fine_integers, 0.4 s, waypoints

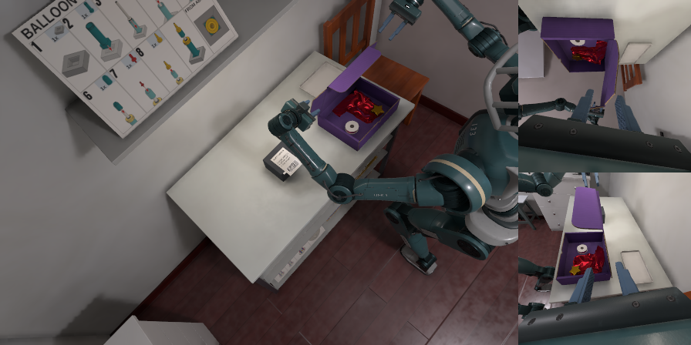R 615 -127 270, 4 83 -55, 96 12 26, 40. L 560 305 268, 22 -80 -56, 96 9 26, 40. Base. Camera -14 743 1247, 45 -12 -88, -60 -78 -20
61492,-12687,27050,-14441,-18878,-10554,3972,55999,30495,26800,16032,15338,-5580,4008,0,0,0

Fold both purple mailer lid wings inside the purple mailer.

62921,-10002,25550,-14523,-18827,-10484,2834,58776,28365,25800,16997,15195,-6425,2810,8,-6,0
